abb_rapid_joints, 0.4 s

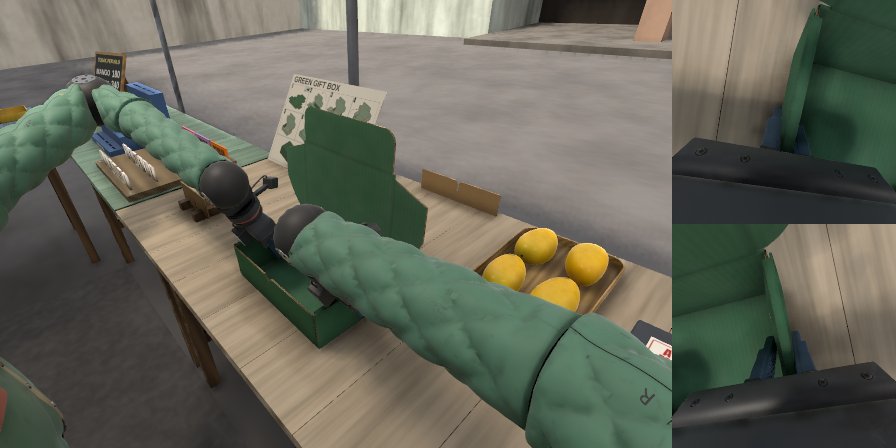R joints 105 46 -104 134 69 -79 91, 624 -118 35, 42 1 -91, 0 -100 -1, 23. L joints 106 48 -107 134 71 -77 89, 620 136 20, 39 0 -92, 0 -100 0, 9. Torso joints 461. Base. Camera 298 -484 513, 53 66 -53, 76 -65 -5
T_ROB_R: MoveAbsJ [104.7,46.4,-103.9,134.0,69.4,-79.5,90.8], vmax, fine, tool0;
T_ROB_R: g_MoveTo 22.8;
T_ROB_L: MoveAbsJ [106.2,48.0,-107.2,134.1,70.9,-77.3,88.6], vmax, fine, tool0;
T_ROB_L: g_MoveTo 9.3;
Set_torso [461.0];
Set_base [0.0,0.0,0.0];

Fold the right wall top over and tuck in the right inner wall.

T_ROB_R: MoveAbsJ [104.8,46.8,-104.1,133.9,69.7,-79.9,90.0], vmax, fine, tool0;
T_ROB_R: g_MoveTo 0.0;
T_ROB_L: MoveAbsJ [105.2,48.2,-108.2,134.8,66.6,-76.7,90.1], vmax, fine, tool0;
T_ROB_L: g_MoveTo 0.0;
Set_torso [459.4];
